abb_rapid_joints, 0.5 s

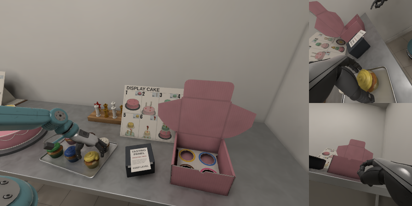R joints -2 28 -41 108 36 9 7, 384 -10 867, 42 75 -51, 69 10 71, 0, tips 33 78 95, 29 110 121, 5 40 64. L joints 62 107 -88 97 135 -40 -77, 302 559 910, -3 8 -100, -80 60 8, 78, tips 15 0 124, 21 -93 125, 4 -94 125. Torso joints 323. Base. Head 39 28. Camera 133 58 1408, 69 56 -46, 63 -77 0
T_ROB_R: MoveAbsJ [-2.4,27.5,-40.8,108.3,36.0,8.6,6.8], vmax, fine, tool0;
T_ROB_R: g_MoveTo 0.0;
T_ROB_R: Set_thumb [32.8,77.8,94.8];
T_ROB_R: Set_index [28.9,109.6,121.2];
T_ROB_R: Set_middle [5.4,39.8,64.2];
T_ROB_L: MoveAbsJ [61.6,107.4,-88.2,96.5,135.0,-39.8,-76.5], vmax, fine, tool0;
T_ROB_L: g_MoveTo 78.0;
T_ROB_L: Set_thumb [15.0,-0.2,124.3];
T_ROB_L: Set_index [21.1,-92.9,125.3];
T_ROB_L: Set_middle [4.3,-93.5,125.1];
Set_torso [323.4];
Set_base [0.0,0.0,0.0];
Set_head [39.3,27.7];

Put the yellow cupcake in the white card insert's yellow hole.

T_ROB_R: Set_thumb [32.7,77.9,95.3];
T_ROB_R: Set_index [29.2,110.1,120.9];
T_ROB_R: Set_middle [5.3,39.9,64.1];
T_ROB_L: MoveAbsJ [61.8,105.8,-90.8,95.4,136.2,-37.6,-78.6], vmax, fine, tool0;
T_ROB_L: g_MoveTo 75.6;
T_ROB_L: Set_thumb [15.0,-3.1,124.3];
T_ROB_L: Set_index [21.2,-90.0,125.3];
T_ROB_L: Set_middle [4.3,-90.5,125.0];
Set_base [0.0,-0.3,0.0];
